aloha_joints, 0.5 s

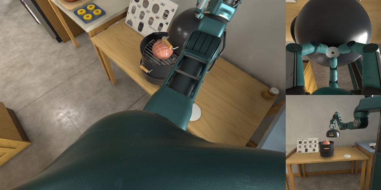R joints 40 78 64 29 -108 152, 561 -335 451, 0 0 -100, -100 -9 0, 26, tips 0 -22 136, 18 10 137, -18 11 136. Torso joints 642. Base. Camera 93 -12 776, 44 -8 -89, -17 -99 0
[0.695, 1.360, 1.109, 0.504, -1.890, 2.656, 0.18, 0.000, -0.022, 0.136, 0.018, 0.010, 0.137, -0.018, 0.011, 0.136, 0.642, 0.000, 0.000, 0.000]

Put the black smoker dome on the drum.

[0.523, 1.385, 1.063, 0.547, -1.893, 2.608, 0.08, 0.000, -0.003, 0.122, -0.008, -0.004, 0.112, 0.006, -0.004, 0.113, 0.642, 0.000, 0.000, 0.000]
